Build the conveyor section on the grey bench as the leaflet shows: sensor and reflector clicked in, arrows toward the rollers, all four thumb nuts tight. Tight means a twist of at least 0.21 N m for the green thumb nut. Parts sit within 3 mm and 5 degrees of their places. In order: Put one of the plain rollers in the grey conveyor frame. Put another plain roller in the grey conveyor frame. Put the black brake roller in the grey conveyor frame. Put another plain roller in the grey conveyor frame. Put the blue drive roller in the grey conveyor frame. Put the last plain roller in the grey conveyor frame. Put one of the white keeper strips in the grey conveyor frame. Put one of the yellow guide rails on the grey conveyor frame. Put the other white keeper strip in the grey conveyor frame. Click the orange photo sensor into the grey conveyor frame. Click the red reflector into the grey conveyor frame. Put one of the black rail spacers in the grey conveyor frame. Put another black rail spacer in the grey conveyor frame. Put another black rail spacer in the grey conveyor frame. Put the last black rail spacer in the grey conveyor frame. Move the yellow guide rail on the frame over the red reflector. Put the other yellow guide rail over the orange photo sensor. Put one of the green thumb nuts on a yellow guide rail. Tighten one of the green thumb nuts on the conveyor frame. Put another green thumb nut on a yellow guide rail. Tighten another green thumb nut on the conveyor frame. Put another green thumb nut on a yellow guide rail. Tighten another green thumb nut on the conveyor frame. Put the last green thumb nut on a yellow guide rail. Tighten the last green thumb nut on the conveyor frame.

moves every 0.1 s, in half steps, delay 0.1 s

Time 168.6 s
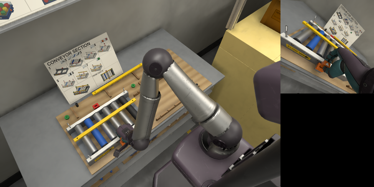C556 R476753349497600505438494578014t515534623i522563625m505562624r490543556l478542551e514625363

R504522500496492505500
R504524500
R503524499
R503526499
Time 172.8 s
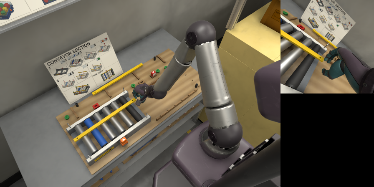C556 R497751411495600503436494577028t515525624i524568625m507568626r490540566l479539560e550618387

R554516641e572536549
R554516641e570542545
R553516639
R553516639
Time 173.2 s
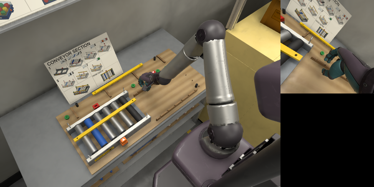C556 R506753433496600503437495577028t515525624i524568625m507568626r490540566l479539560e562623395

R553518639
R553520639502502501500
R552522636
R545524622503502499500
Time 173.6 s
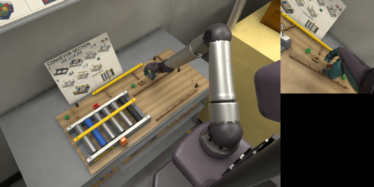C556 R513757456496600503437495577028t515525624i524568625m507568626r490540566l479539560e572632401

R537526601
R526528567503502499500
R516528538
R509520515
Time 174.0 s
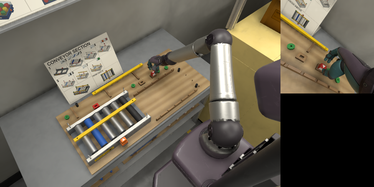C556 R519761471496600504437495578028t515525624i524568625m507568626r490540566l479539560e577642406

hold
hold
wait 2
R499500497
R497500497
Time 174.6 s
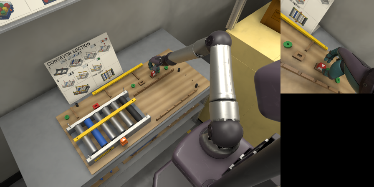C556 R520763473496600505438494578028t515525624i524568625m507568626r490540566l479539560e578645407

R497500497
R497500497
hold
hold
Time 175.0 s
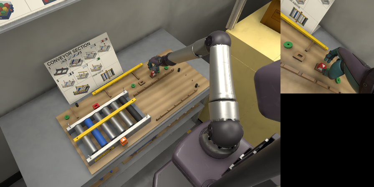C556 R519763473496600505438494578028t515525624i524568625m507568626r490540566l479539560e578645407

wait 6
R503496499
hold
hold
hold
hold
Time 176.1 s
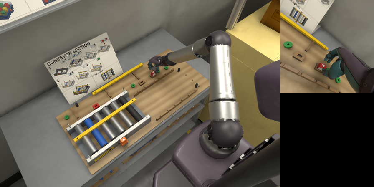C556 R519763473496600505438494578028t515525624i524568625m507568626r490540566l479539560e578645407

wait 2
R502514496
R502528496
R502538496
R501536498
R499524497
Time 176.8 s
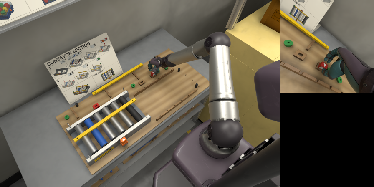C556 R520767473496600505438494578028t515525624i524568625m507568626r490540566l479539560e578648408

R500514496
hold
R501500498t500506500i500495500m500494500
Rt500510500
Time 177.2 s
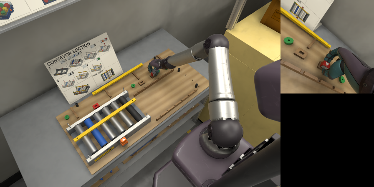C556 R520770472496600505438494578028t515525624i524568625m507568626r490540566l479539560e578651409

Rt500505500i500495500m500494499
Rt500504500i500495500m500494499
Rt500507498i499496499m499495498
Rt502525491i498489496m499489495r500501498l500500498
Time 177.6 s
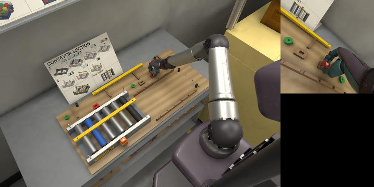C556 R520770473496600505438494578018t515530625i524563626m507563626r490540566l479539560e578651409

Rt505539481i497483493m499482491r500500497
Rt505539480i497482492m499482490r500500497l501500497
Ri497481492m498481490r500500497
Rt505537482i497482493r500500497l501501497
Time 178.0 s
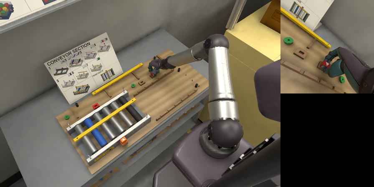C556 R520770473496600505438494578014t515533624i524562625m508562625r490540563l479539558e578651409

Rt504535482m498482491r500500497
Rt504534484i497483494r500500497l500500498
Rt504532485i498483494m500484492r500501497l500500498
R501496498t503531486i498484494m501484493l500500498
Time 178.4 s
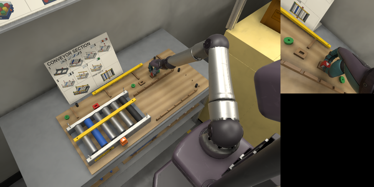C556 R520770472496600505438494578014t515533624i523563625m504561625r490540560l479540554e578651409

R501482498t503530487m501485493r500501498l500501498
R499464497t503529487
R492442490t502528488i499485495r500501499l500501499
R479426479l500501499
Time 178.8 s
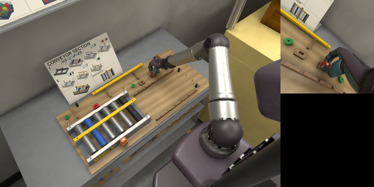C556 R520768473496600505438494578014t515533624i523563625m506562625r490541557l479540552e578649409

R454420461m499485494r499501499
R430422442
R408432427t502527489i497487495m499486494r499501499
R399442418t503526489
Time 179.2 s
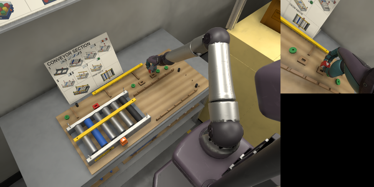C556 R514757468496600505438494578014t515533624i524562625m506562626r490542556l478541551e572638404

R394452414t503525490
R393458411
R391466411t503527489i499486495m500485493
R390470410
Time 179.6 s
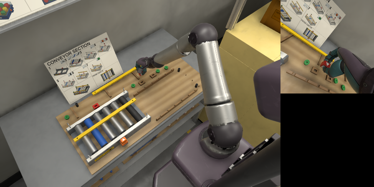C556 R497748455496600505438494578014t515533624i523562625m506562626r489542556l478541551e554627395

R390474410t503528488i498486495
R388476409
R388478409
R388480409
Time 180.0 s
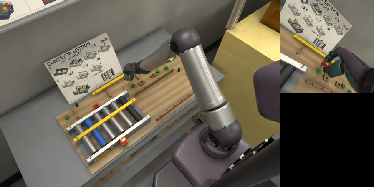C556 R479744441496600505438494578014t515533624i523562625m507562626r489542556l478541551e536622382

R387482411
R389486412
R390490410
R388496409
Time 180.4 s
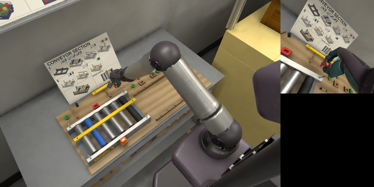C556 R461742427496600505438494578014t515533624i523562625m507562626r489542556l478541551e518622364

R388504409
R391514412
R404532421
R422548436
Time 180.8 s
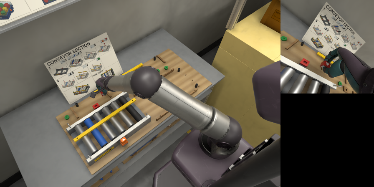C556 R443743412497600504438494578014t515533624i523562625m507562626r489542556l478541551e503629343

R449556457
R473554477
R492538490
hold
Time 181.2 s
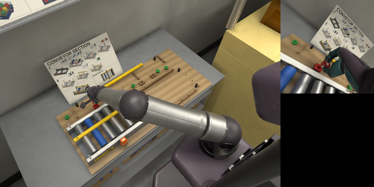C556 R432751404497600505438494578014t515533624i523562625m507562626r489542556l478541551e495641332

hold
hold
hold
hold
hold
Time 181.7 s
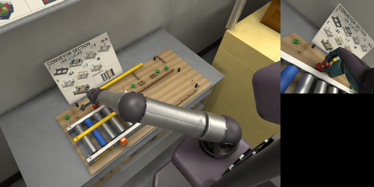C556 R432753404496600505438494578014t515533624i523562625m507562626r489542556l478541551e494643332

R505498502
hold
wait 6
R503506499501498498500
R501512498501496498500
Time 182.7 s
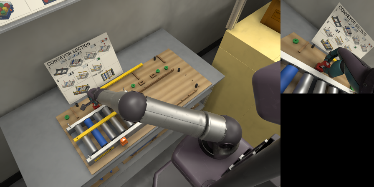C556 R432753404496600505438494578014t515533624i523562625m507562626r489542556l478541551e495642333

R501520498501494498500
R501522498
R503524499
R503522499500500500500
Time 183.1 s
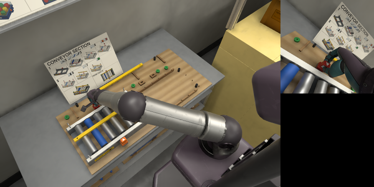C556 R432756404497600505436494577014t515533624i523562625m507562626r489542556l478541551e494644334

R503522499
R503524499m498484492
R504526500t504529488i499486495
R504522500t504531487
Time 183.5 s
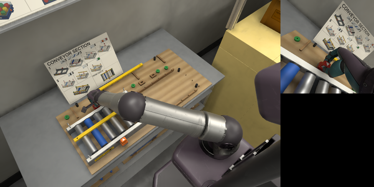C556 R432758404497600506436494576014t514533624i523562625m506561625r489542556l478541551e494646334

R505510498t505534484i498484494m500484492
R505500498t505535484m500483492
R505496498
R504492500
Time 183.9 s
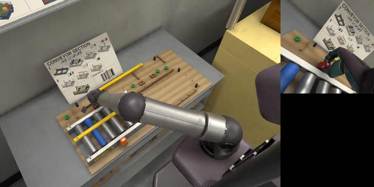C556 R432758404497600505436494577014t514533624i524561625m505561625r489542556l478541551e494646334

hold
hold
Rt505533485
hold
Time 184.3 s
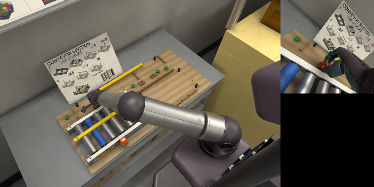C556 R432758404498600505436495577014t514533624i523562625m504561625r489542556l478541551e494645334

R504494500t504531486i498484494m501483492
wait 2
Rt503530487i497485495m499484492
Rt502523491i498489496m499488494
R503496499t501508498i499496499m499496499
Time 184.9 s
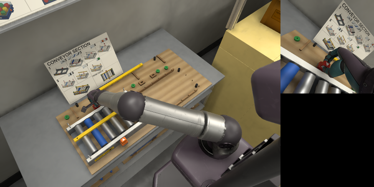C556 R432758404498600505436495577015t515533624i524562625m507562626r489542556l478541551e494645334

R503498499t500499500i500501500m500501500
Rt500497500i500503500m500503500
Rt500495500i500505500m500505500
R503500499t500494500i500506500m500506500r500500503l500499501
Rt500496500i500503500m499503500r500499504l501498505
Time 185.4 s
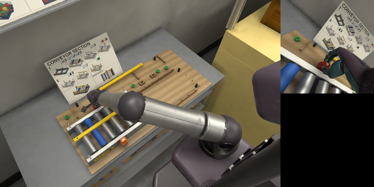C556 R432757404497600505436494577023t515528624i524566625m507566626r489542556l478541551e494645334

Rr500498507l500499504
Ri500499500r500499504l500499503
R504496500r500501503l500500502
R504478500m500500499r500500502
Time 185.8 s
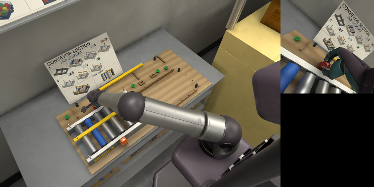C556 R432758404498600505436495577028t515525624i524568625m506568626r490541562l478540556e494645334

R502460501t500501500i500499500m500499499l501500502
R489452504500496500500r500500502
R473460507500490500500r500499502l501499503
R440478516499486502500t501505499i499497499m500498499r500499501l501500501e492526518
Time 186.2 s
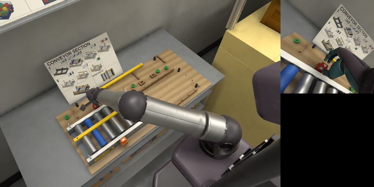C556 R431753404498600505435495576026t515526624i524567625m506568625r490541565l478539558e495642333

R409496526499482502500t501500500i500499500m500501500r500499501l500500501
R384514533499480502500t500505499i500497500m500498500r500500499
R374528535499478502500t500500501i500500501m500499501r500500501
R384548533499478502500t500505499i499498499m500497499r500500499
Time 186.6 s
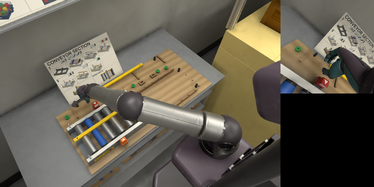C556 R416752408497600504428495569022t515529624i524565625m506567625r490540565l478539559e493649337

R401564525499478502500t500498501i500501500m500500501r500500501
R433570516499482502500
R466564507501486503500m500500501
R488544501
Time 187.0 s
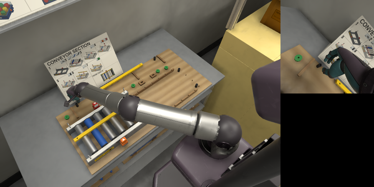C556 R400762412497600503421495561022t515529625i524565625m506566626r490540566l478539559e491672348

hold
hold
R503502499499500502500
hold
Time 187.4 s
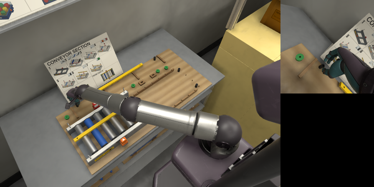C556 R399766412496600504419494559022t515528625i524566625m506565626r490540566l478539559e492679351

hold
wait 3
R504512500
R504526500
R504534500
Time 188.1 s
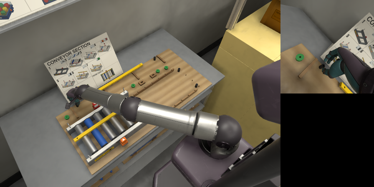C556 R399767412495600503419494559022t515528625i524566625m506565626r490540566l478539559e492679351

R503532499
R503522497
hold
hold
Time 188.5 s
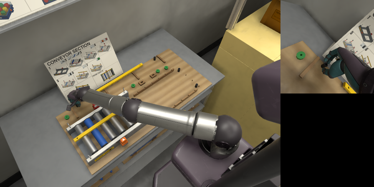C556 R399772412495600503419494559022t515528625i524566625m506565626r490540566l478539559e493685353

R504498500t500506500i500495500m500494500
hold
Rt500506500i500494500m500494500
Rt500506500i500494500m500495500
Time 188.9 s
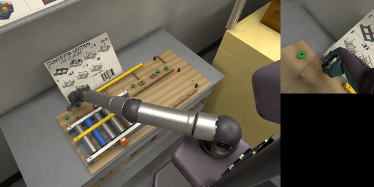C556 R399773412495600503419494559015t515532625i524562626m506561626r490540566l478539559e494686353

Rt500502499i500499499m500498499
Rt500507498i499497499m500496498r500500498l501500499
Rt501513495i499495498m500495497r500500497l501500497
Rt501515495i499494498m500494497
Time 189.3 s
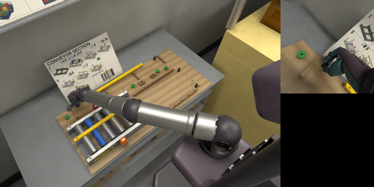C556 R399773412495600503419494559009t515535625i524559625m506558625r490540566l478539559e494686353

Ri499493498m500493497r500500497l501500497
Rr500500497
Rl501501498
Rm499493497r500500497l500500498
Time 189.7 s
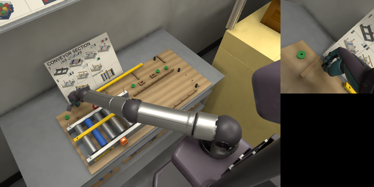C556 R399773412495600503419494559007t516536624i524559625m507557625r490540562l479539556e494686353

hold
Rr500501497l500500498
hold
hold
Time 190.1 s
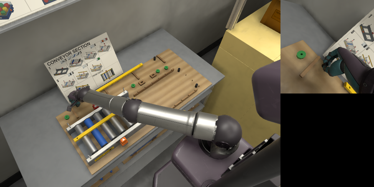C556 R399773412495600503419494559006t515536624i524558625m506557625r490540559l479540553e494686353

Rr500501498l500501499
R504496500
hold
Rr500501499l500501499
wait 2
R504478500
R503458497500498500500
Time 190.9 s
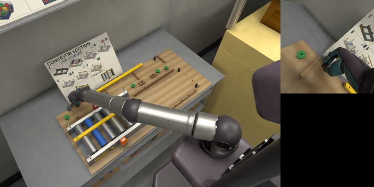C556 R399773412495600503419494559006t515536624i524558625m506557625r490542556l478542551e494686353

R503436484500490500500
R506426463500482500500
R508420435500474500500
R509418409500470500500
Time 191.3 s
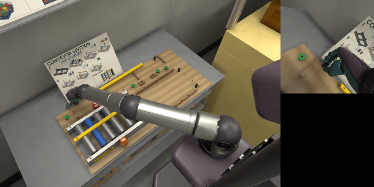C556 R399763410495600503416494554006t515536624i524558625m506557625r490542556l478542551e492676351

R508416391500468500500
R507416384500466500500
R508418382498468499500
R509420385498468499500e523404469
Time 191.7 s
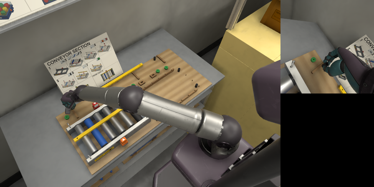C556 R400750394494600503408494539006t515536624i524558625m506557625r490542556l478542551e493654347

R508424387498468499500e524416471
R509432394498466499500
R507450413500468500500i498493497m500494498r499501500
R507470433500472500500
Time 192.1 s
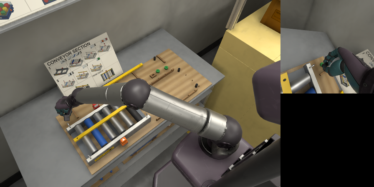C556 R401739376494600501403494522006t515536624i524558625m506557625r490542556l478542551e497639343

R506492459500480500500
R503506479
R503510493498494499500
hold
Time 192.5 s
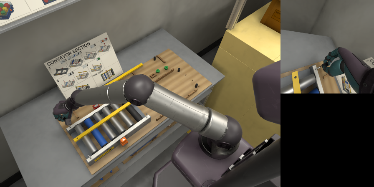C556 R401738369494600501401494512007t515536624i523558625m506557626r490543556l478542551e500635344

hold
hold
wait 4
R503508499504500502500
R503516497508500502500
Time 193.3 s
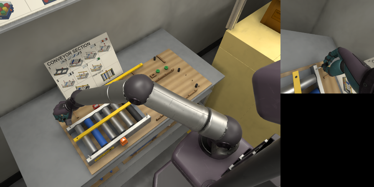C556 R401739369494600500401494511007t515536624i523558625m506557626r490543556l478542551e499636345

R503522497
R503522497
R504518500
R504516502
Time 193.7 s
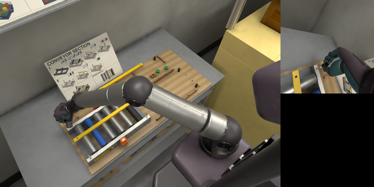C556 R401742369494600503401494511007t515536624i523558625m506557626r490543556l478542551e498638344

R504510502
hold
R503500499
hold
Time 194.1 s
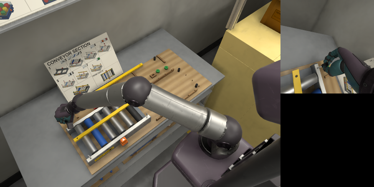C556 R401744369494600504401494511007t515536624i523558625m506557626r490543556l478542551e498639345

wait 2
R503512499
R503526499
R504538500
R504544500
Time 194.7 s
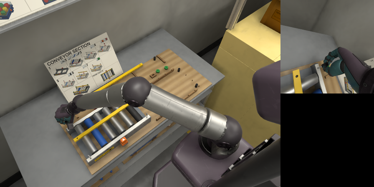C556 R401746369494600504401494511007t515536624i523558625m506557626r490543556l478542551e498640345

R504544500
R503540499
R503534499
R503524499t500510497i499495498m500495497
